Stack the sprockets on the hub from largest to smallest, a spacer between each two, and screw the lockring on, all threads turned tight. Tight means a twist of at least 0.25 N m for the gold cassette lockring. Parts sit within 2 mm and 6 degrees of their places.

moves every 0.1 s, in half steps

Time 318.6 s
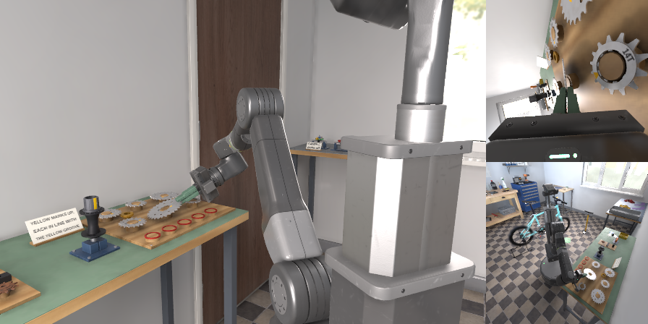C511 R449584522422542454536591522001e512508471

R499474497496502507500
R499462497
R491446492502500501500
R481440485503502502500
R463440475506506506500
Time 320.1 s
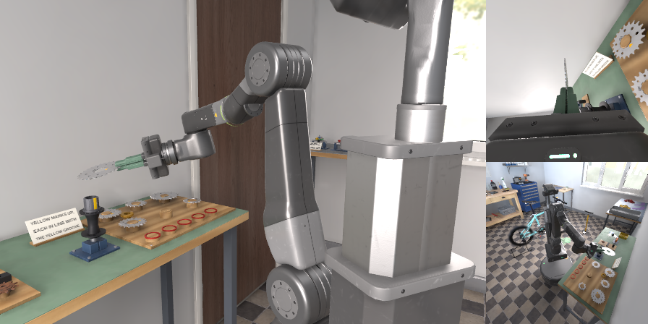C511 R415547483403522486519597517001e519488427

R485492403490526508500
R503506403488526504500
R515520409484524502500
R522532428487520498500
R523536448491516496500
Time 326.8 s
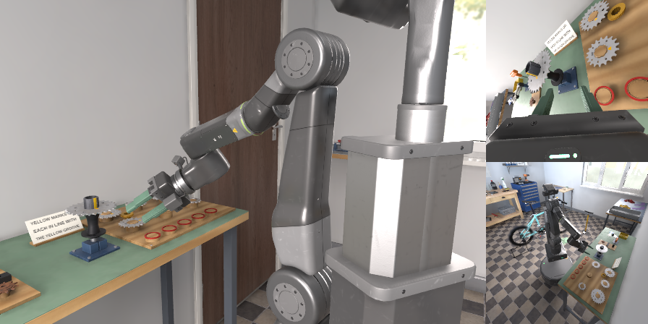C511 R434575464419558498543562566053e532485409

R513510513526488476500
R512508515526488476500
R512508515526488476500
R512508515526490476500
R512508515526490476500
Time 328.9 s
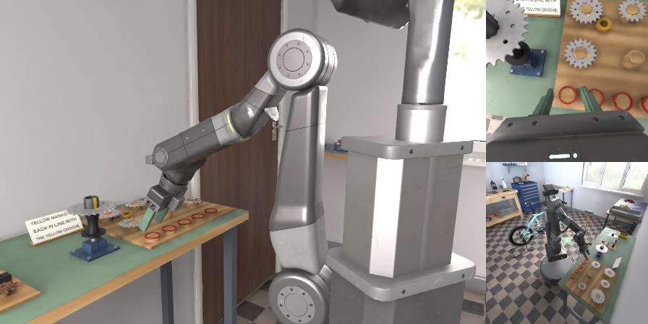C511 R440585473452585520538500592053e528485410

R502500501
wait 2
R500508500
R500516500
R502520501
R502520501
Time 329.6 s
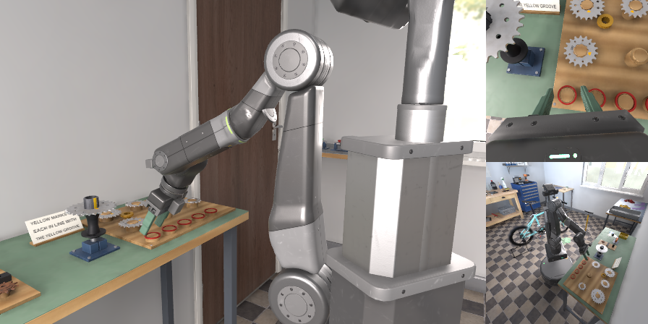C511 R440588473452585520538500592053e526485411

R500518500
R500514500
hold
R503502499
R503500499500500500460
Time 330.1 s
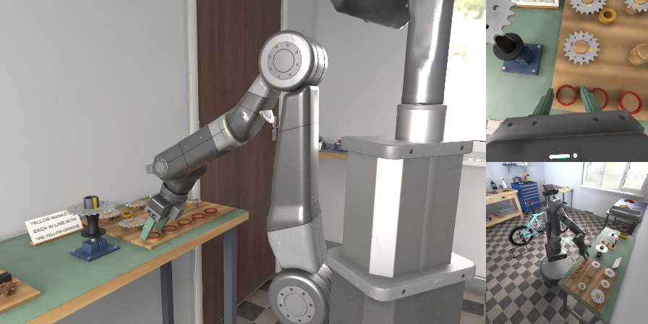C511 R440591473452585520538500592053e525486412

R500500500500500500460
R500500500500500500460
hold
R502498501500500500490
R502498501500500500490
R500498500500500500490
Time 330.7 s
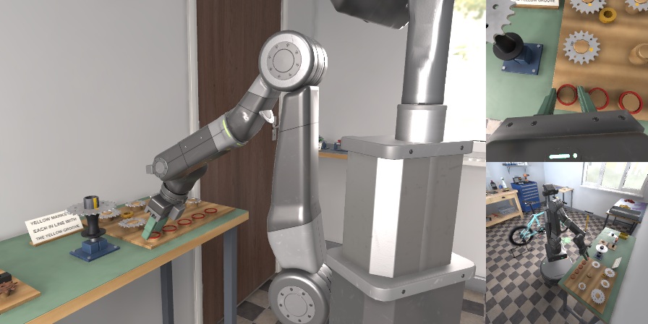C511 R440591473452585520538500592041e524486412

hold
hold
R502500501
hold
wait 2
R500482500
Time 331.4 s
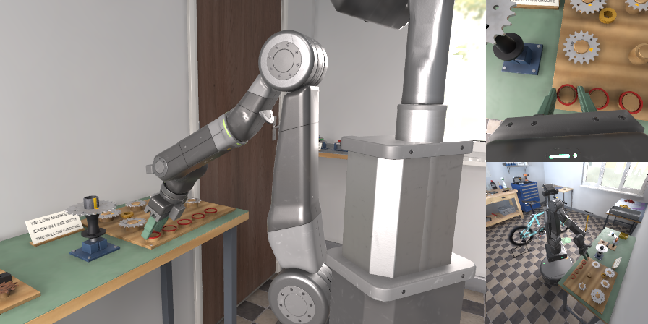C511 R440591473452585520538500592041e524486412

R498462499
R492442494501500503500
R481428492
R470416487502500504500
R462410482503498507500
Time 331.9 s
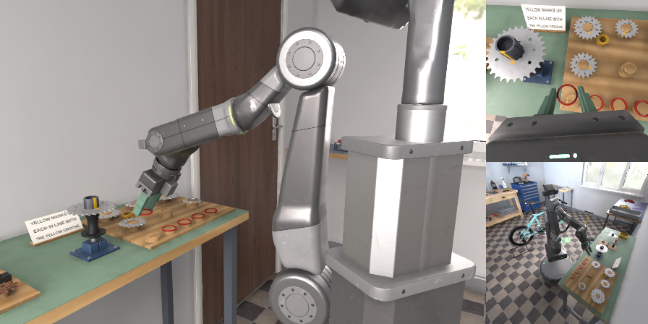C511 R435572470450584521538500592041e532485408

R454410479503498507500
R445416475503500507500
R429436466503500509500
R417460461503500509500
R418484464503500509500
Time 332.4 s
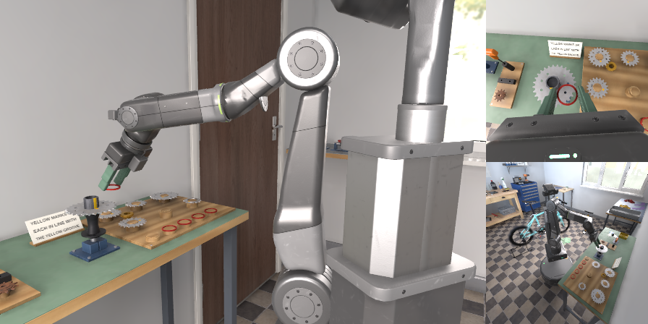C511 R416555462444579524538499592041e531485408

R429500469503500509500
R456512480
R482520491
R497514498
hold
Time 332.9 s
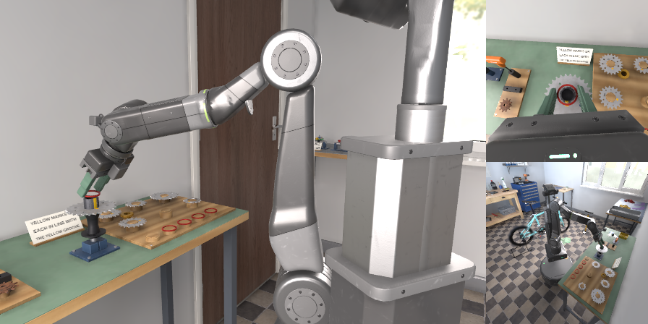C511 R408558458441577525538500592041e523486410

hold
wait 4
R503504499501500503500
R503510499
R503510499
R502506501
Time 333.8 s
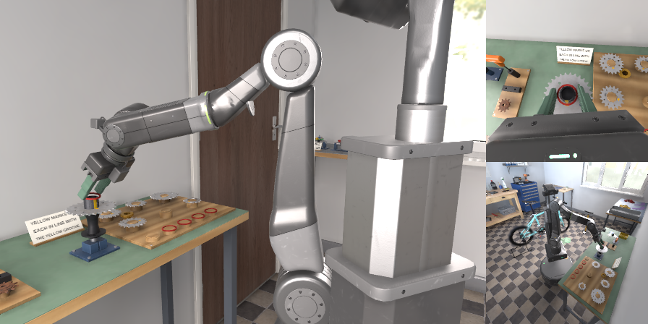C511 R408560458441576525538500592041e524486410

R499502502
R496500502
R495500504499500494500
R496500502497500491500
R496500502495500489500
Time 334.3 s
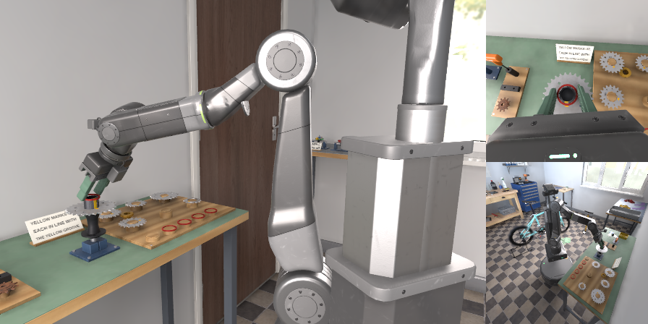C511 R407561458444580524538500592041e521486410

R496502502495500489500
R498502503495500489500
R499502502497500493500
R500504500499500497500
R502504501
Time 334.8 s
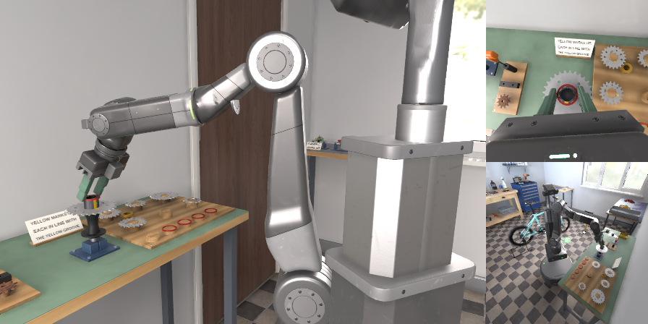C511 R407561458451585521538500592041e517486411

hold
hold
R502508501
R502518501
R502522501
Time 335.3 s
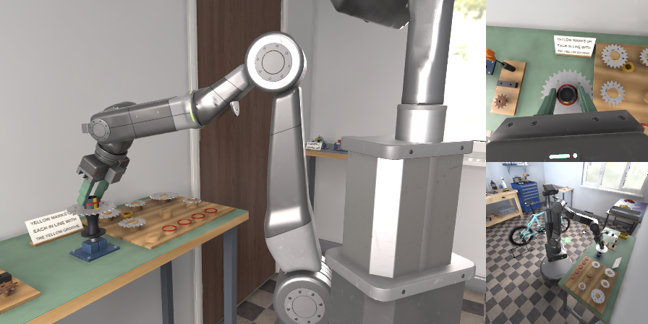C511 R407564458451585521538500592041e517486411

R502518501500500500513
R502510501
hold
hold
hold
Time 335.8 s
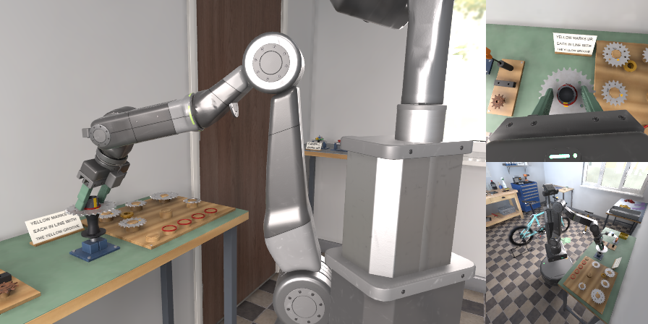C511 R407566458451585521538500592054e516486412

hold
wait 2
R502478501
R503458509500502500540
R511452541500508500540
R519458576502514501540
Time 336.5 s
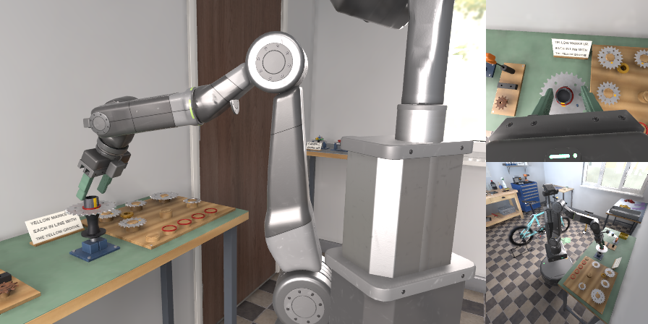C511 R408559462452585522541499591054e517486412

R526476597502518501540
R528494605501520503539
R526506609502520501500
R527512607502522501500
R527518607502524501500
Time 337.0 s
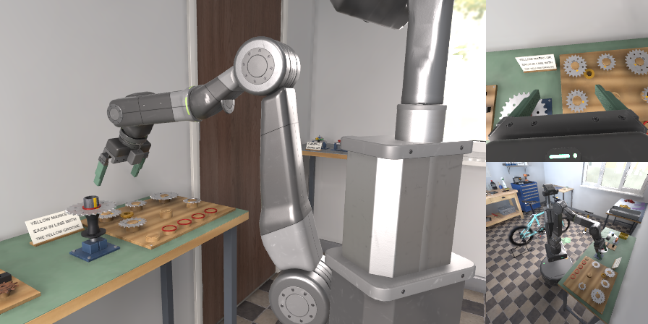C511 R415558491456584531557500582110e513488418

R528524605502526501500
R526528604503526502500
R527530603503526502500
R527530603502526501500
R527530603502526501500
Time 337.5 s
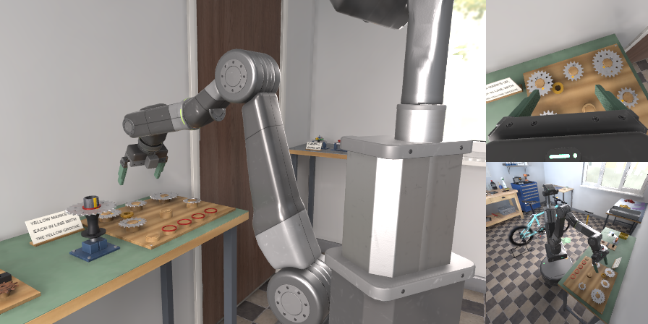C511 R422566520464583542575500566110e503492430

R527530603503526502500
R527530603503526502500
R528530601502526501500
R527530600502524501500
R525534589503522502500
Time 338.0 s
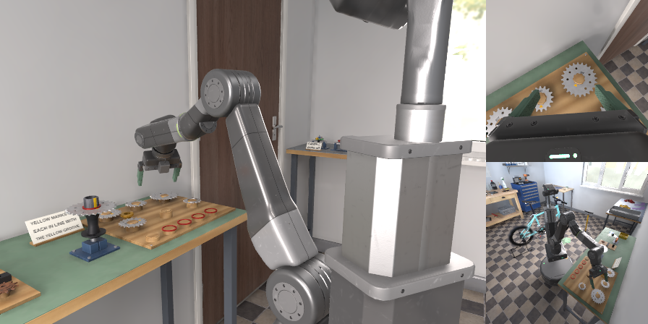C511 R429575548474582550589500546110e494500446

R521538572503520502500
R514534543502512501500
R506528516
R503514499
R502504497
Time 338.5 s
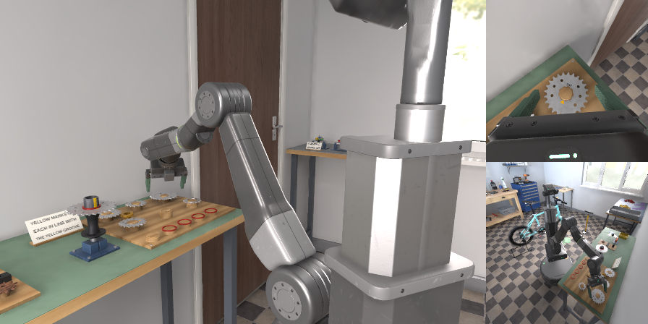C511 R431583559478582554593500538110e491505454

R501498498
hold
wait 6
R502496497
hold
hold
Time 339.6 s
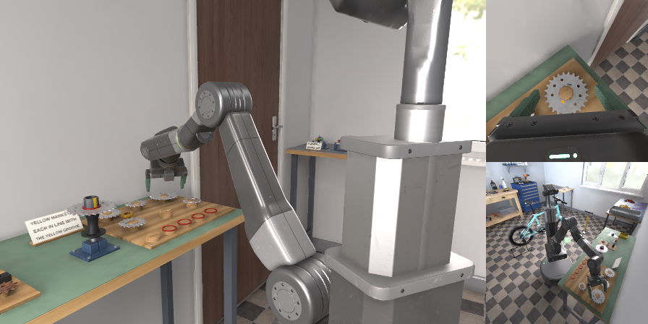C511 R431583559478581554593500538110e491505454

hold
R500506500
R499514502
R498520503
R498520503
R499518502
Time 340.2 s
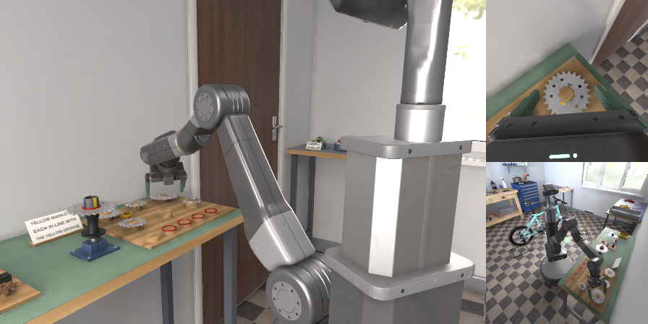C511 R431587560478581554593500538110e489506455

R500512500
R500504500
R500500500
R501498498500500500460
R501498498500500500460
R501498498500500500460
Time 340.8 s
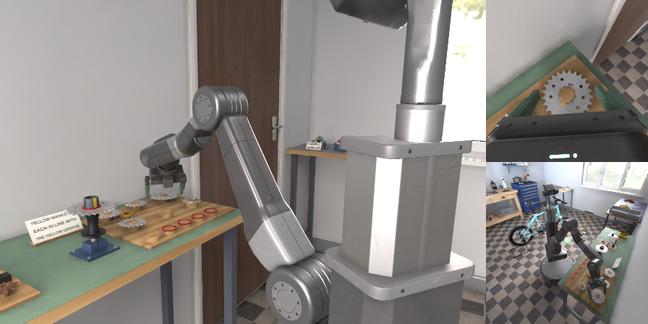C511 R430589560478582554593500538110e489507456

hold
hold
R503498499500500500490
R503498499500500500490
R503498499500500500490
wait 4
R501480498
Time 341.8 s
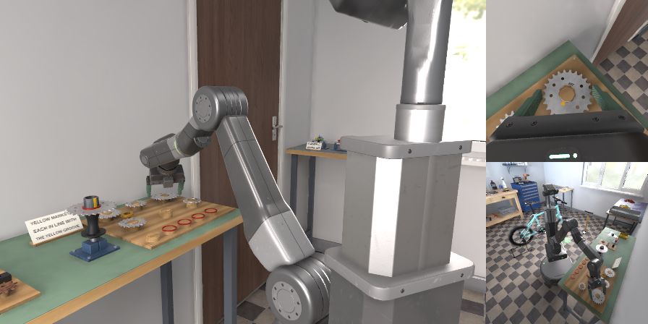C511 R430589560478582553593500538099e489507456

R500462493502500501500
R496452471502494501500
R489452444503486502500
R483458421502480504500
R479462406502476504500
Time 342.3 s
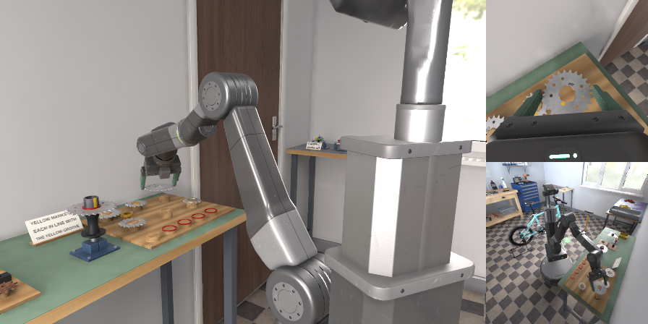C511 R427577546470580552588501548099e494500447

R479464399502474504500
R479464399502474504500
R480466400502474504500
R480466400502474504500
R480464400502474504500
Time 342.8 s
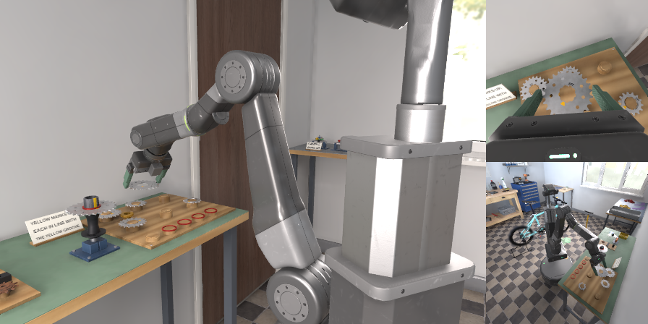C511 R421568519456577545573502568099e504491430

R479464399502474504500
R479466399502474504500
R479466399502474504500
R480464400504474505500
R482466398503472507500
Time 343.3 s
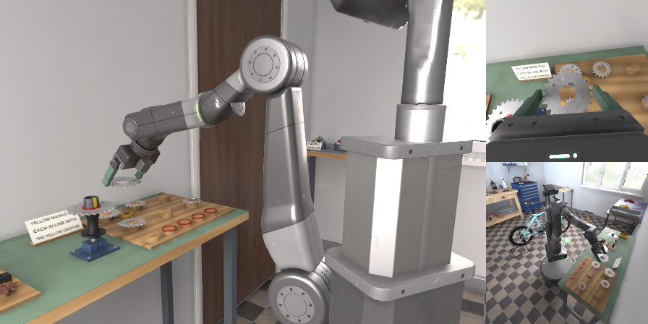C511 R415559491443574535554502584099e516487417

R480472397501468506500
R479478399502466504500
R480486405504466505500
R481494413504466505500
R485500425504468505500
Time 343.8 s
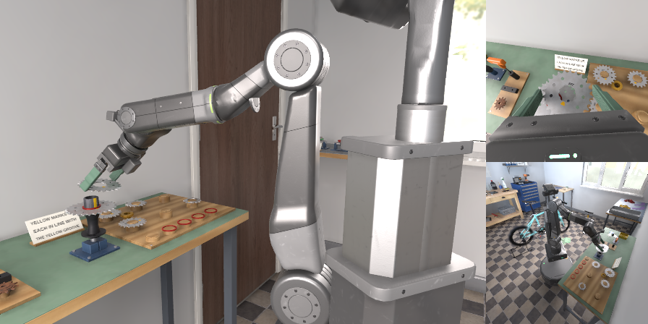C511 R410555465431570518525500597099e526485410

R488506439502472504500
R492514461501482503500
R497518483499492502500
R501512496
hold
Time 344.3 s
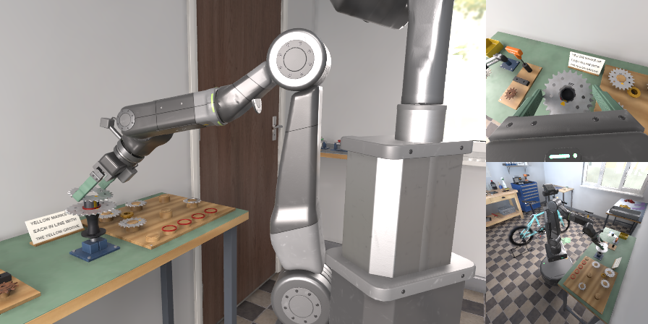C511 R408558458428569510514500599099e527485410

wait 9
R502500501
hold
hold
hold
R503504499502496501500
R504510501502494501500
R504508501
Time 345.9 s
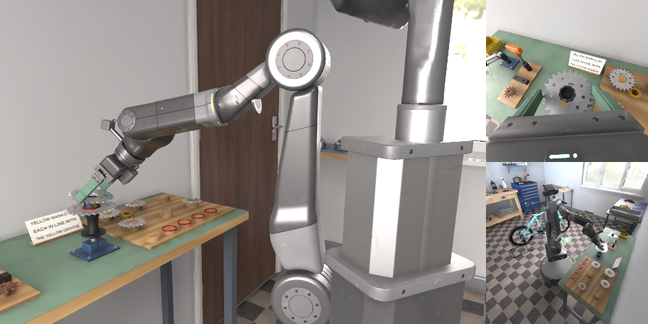C511 R409560458428569509512500599099e526485410

R500504500
R497502501
R494500501
R492500502499500494500
R492502502498500489500
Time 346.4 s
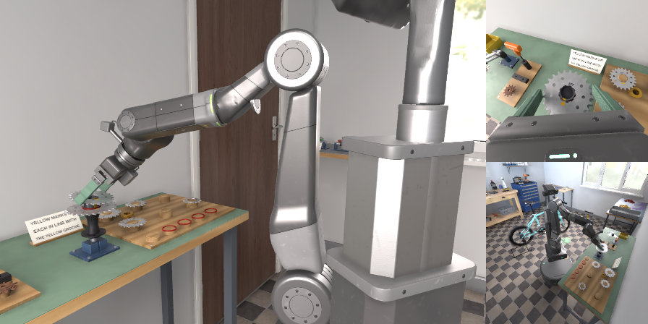C511 R408560458430571508512500599099e525485410

R492502502497500483500
R492504502497500479500
R496506502498500482500
R499502502499500490500
R502502501
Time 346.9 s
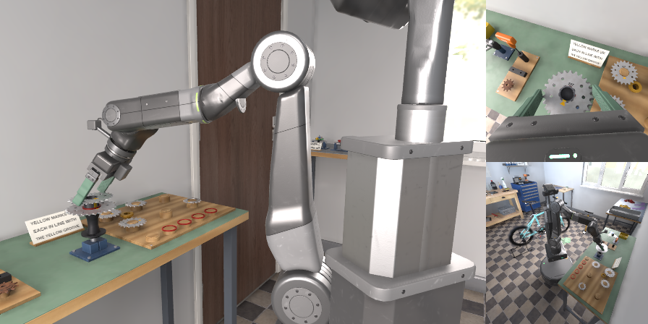C511 R408561458442581507511500599099e520486412

R502502501500500500500
hold
hold
R502508501
R502518501
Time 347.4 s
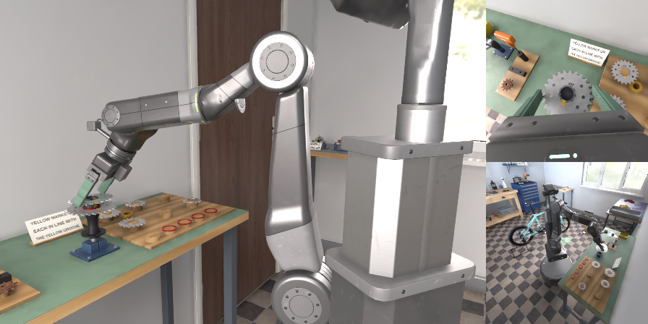C511 R408562458442581507511500599099e520486412

R502520501
R502516501500500500511
R502508501
hold
hold
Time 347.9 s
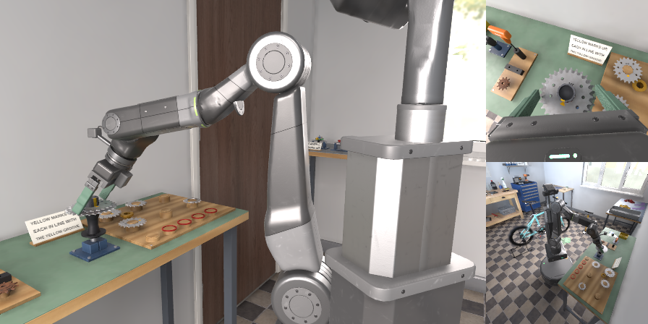C511 R408566458442581507511500599110e518486413

hold
hold
R503484499
R506466502500502500460
R526452515500508500460
R548454532498518499460
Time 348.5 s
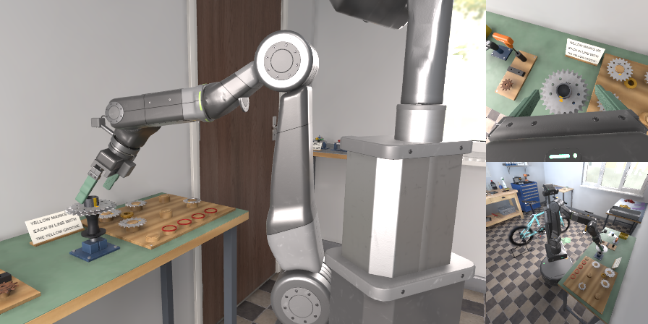C511 R411559460442581509516500599110e522486412

R566480545499526497500
R575514550498530496500
R574534552498532496462
R571544548499534497500
R568550546499534497500
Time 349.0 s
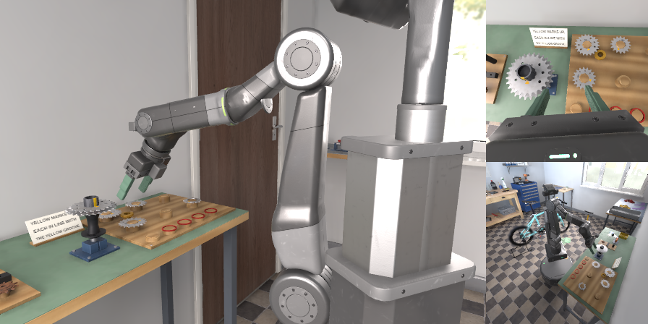C511 R431565474449583524544501590070e531485409

R568552546499534494500
R568554546499534494500
R568554543499532497500
R556554535499526497500
R540552527499520497500
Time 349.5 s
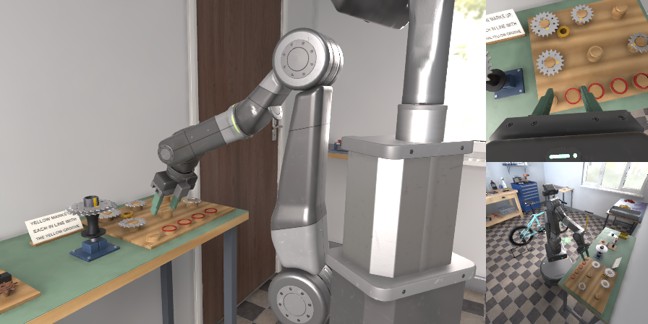C511 R447580485461585535567501574053e530485409

R522542515501512498500
R509528504
R504514501
R502504501
hold
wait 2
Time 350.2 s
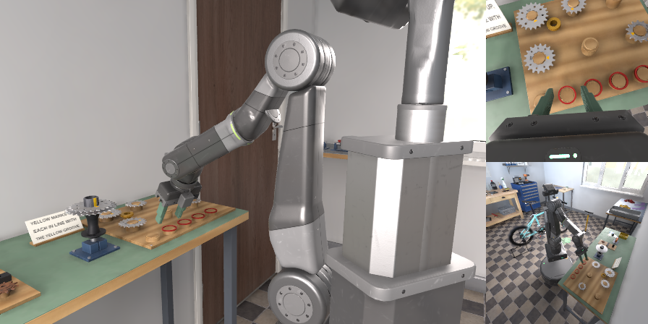C511 R449585486462585537570500572053e527485411

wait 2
R500512500
R500524500
R500528500
R500524500
R500514500
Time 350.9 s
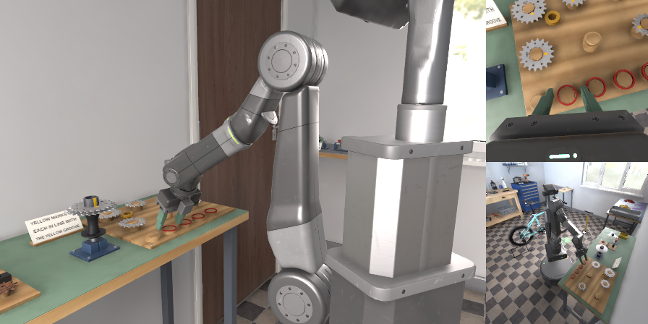C511 R449591486462585537570500572053e524486413

hold
hold
R501498498498500499460
R501500498498500499460
R502500501500500500460
